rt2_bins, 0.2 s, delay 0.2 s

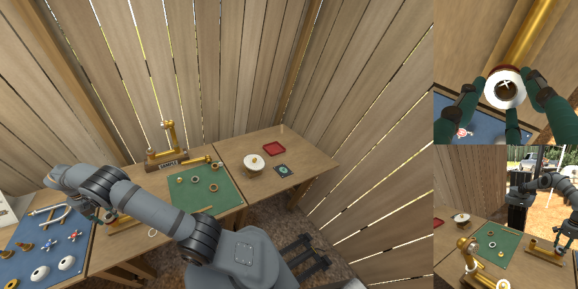R 492 480 115, 0 0 -100, -36 -93 0, 55. Base. Camera 17 134 812, 69 -31 -66, -41 -91 0

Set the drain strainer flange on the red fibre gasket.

0 128 127 124 128 128 128 159 128 128 128
